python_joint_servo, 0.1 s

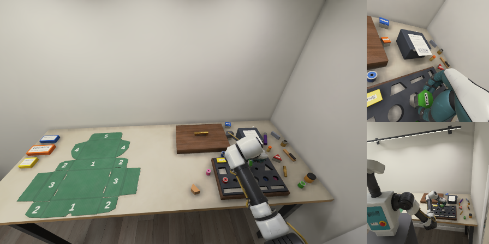R joints 7 23 104 -11 -96 64, 419 -434 101, 0 1 -100, 39 -92 -1, 34, tips 14 21 124, 23 69 125, 6 70 125, -10 43 56, -22 42 51. Torso joints 442. Base. Camera 74 -25 706, 75 -19 -63, -25 -97 0
arm.servo_j([0.127, 0.394, 1.820, -0.193, -1.682, 1.120])
arm.gripper.move(0.034)
arm.move_thumb(0.014, 0.021, 0.124)
arm.move_index(0.023, 0.069, 0.125)
arm.move_middle(0.006, 0.070, 0.125)
arm.move_ring(-0.010, 0.043, 0.056)
arm.move_little(-0.022, 0.042, 0.051)
torso.move(0.442)
base.move(0.000, 0.000, 0.000)

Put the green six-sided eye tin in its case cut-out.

arm.servo_j([0.152, 0.372, 1.749, -0.242, -1.680, 1.181])
arm.gripper.move(0.019)
arm.move_thumb(0.016, 0.034, 0.122)
arm.move_index(0.022, 0.061, 0.123)
arm.move_middle(0.006, 0.064, 0.124)
arm.move_little(-0.021, 0.042, 0.051)
